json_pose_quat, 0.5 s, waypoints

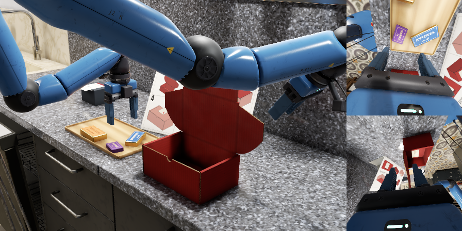R 667 -263 259, -7 61 -79, -99 -14 -1, 45. L 487 243 122, 0 -1 -100, 100 10 0, 79. Base. Camera -51 -875 576, 52 78 -34, 83 -55 0
{"right": {"position": [0.667, -0.263, 0.259], "rotation": [0.220, -0.714, 0.619, 0.241], "gripper": 0.045}, "left": {"position": [0.487, 0.243, 0.122], "rotation": [0.004, 0.671, 0.741, -0.003], "gripper": 0.079}, "base": [0.000, 0.000, 0.000]}

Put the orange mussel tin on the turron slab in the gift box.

{"right": {"position": [0.667, -0.264, 0.259]}, "left": {"position": [0.449, 0.394, 0.101], "rotation": [0.002, 0.678, 0.735, 0.005]}}
